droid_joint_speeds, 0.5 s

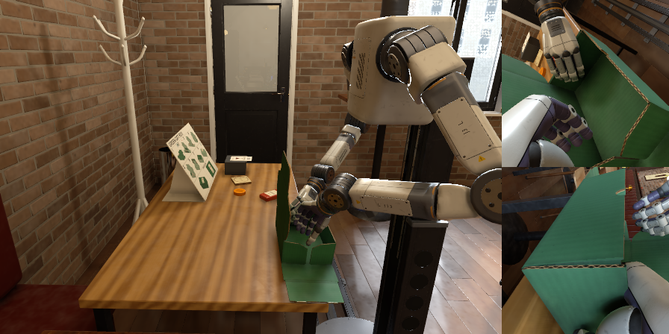R joints -20 37 -44 101 15 -2 -58, 290 -96 830, 69 7 -72, 1 99 10, 4, tips 12 36 123, 20 53 124, 4 56 124, -12 57 121, -27 59 109. L joints -25 44 -28 124 42 -41 -66, 269 143 906, 37 0 -93, 0 100 0, 42, tips 15 -18 124, 21 -76 126, 4 -76 126, -12 -76 121, -28 -78 109. Torso joints 908. Base. Camera 418 993 1413, 2 -94 -33, -100 -2 0

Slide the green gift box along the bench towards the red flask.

[0.00, 0.00, 0.00, 0.00, 0.00, 0.00, 0.00, 1.00, 0.000, 0.000, 0.000, 0.000, 0.000, 0.000, 0.000, 0.000, 0.000, 0.000, 0.000, 0.000, 0.000, 0.000, 0.000, -0.21, -0.25, 0.21, 0.17, -0.33, -0.31, 0.62, 0.39, 0.000, 0.012, 0.000, 0.000, -0.014, 0.000, 0.000, -0.015, 0.000, 0.000, -0.014, 0.000, 0.000, -0.013, 0.000, 0.000, 0.000, 0.000, 0.000]
